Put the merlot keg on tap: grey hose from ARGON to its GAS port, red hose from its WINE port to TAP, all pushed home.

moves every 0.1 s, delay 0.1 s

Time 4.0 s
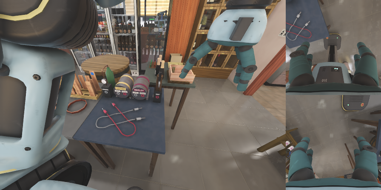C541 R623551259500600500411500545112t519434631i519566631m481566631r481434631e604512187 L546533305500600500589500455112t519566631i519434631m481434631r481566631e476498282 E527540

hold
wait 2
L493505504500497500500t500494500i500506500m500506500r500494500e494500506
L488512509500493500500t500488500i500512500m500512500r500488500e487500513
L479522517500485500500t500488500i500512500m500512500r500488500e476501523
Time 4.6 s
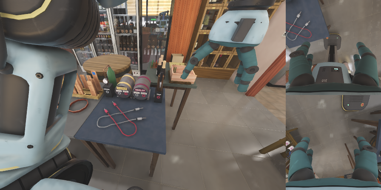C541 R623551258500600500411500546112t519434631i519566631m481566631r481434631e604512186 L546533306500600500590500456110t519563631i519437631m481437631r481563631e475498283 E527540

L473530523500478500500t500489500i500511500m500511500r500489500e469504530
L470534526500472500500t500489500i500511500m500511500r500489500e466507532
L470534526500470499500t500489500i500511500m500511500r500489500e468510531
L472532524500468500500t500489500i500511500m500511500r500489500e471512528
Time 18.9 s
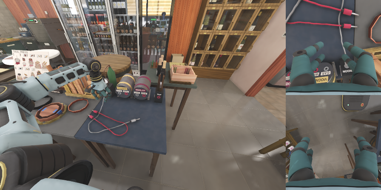C541 R624550258500600500411500546112t519434631i519566631m481566631r481434631e605512186 L438605364499600500408499539047t519531631i519468631m481469631r481531631e396553300 E527540

L547504469499531499500
L547505471499532499500e511489511
L548505472499532499500
L548506473499531499500
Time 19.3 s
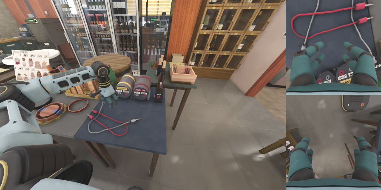C541 R624550258500600500411500546112t519434631i519566631m481566631r481434631e604512186 L453606353499600501427499568047t519531631i519468631m481469631r481531631e397553301 E527540

L550510472499530499500
L550516472500528499500
L546521474500523499500
L538524478500516499500
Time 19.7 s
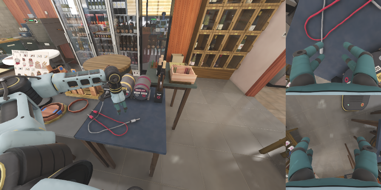C541 R624551258500600500411500546112t519434631i519566631m481566631r481434631e604512186 L469609344499600500455499589047t519531631i519468631m481469631r481531631e403548307 E527540

L526520484499509499500
L516514489
L508507494
hold
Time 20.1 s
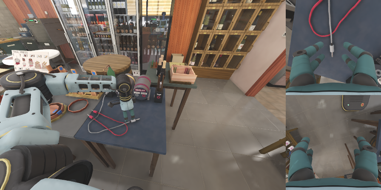C541 R624551258500600500411500546112t519434631i519566631m481566631r481434631e604512186 L480616338500600500468500595047t519531631i519468631m481469631r481531631e409547312 E527540

hold
hold
hold
L499508499501499500500t500495500i500505500m500505500r500495500
L499517498501497500500
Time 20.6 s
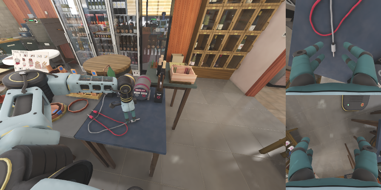C541 R624551258500600500411500546112t519434631i519566631m481566631r481434631e604512186 L481617338500600500468500595047t519531631i519468631m481469631r481531631e410547313 E527540

L499525497i500505500r500495500
L499527497500497500500t500495500i500505500m500505500r500495500
L499525498i500505500m500505500r500495500
L499522499500498500500t500496500i500505500m500505500r500495500
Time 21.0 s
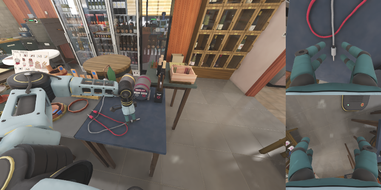C541 R624551258500600500411500546112t519434631i519566631m481566631r481434631e604512186 L481623337500600500466500594036t519526631i519474631m481474631r481526631e410549314 E527540

L499517499t500496500i500505500m500505500r500495500
L500511499t500496500i500505500m500505500r500495500
L500506499t500496500i500505500m500505500r500495500
Lt500496500i500505500m500504500r500495500
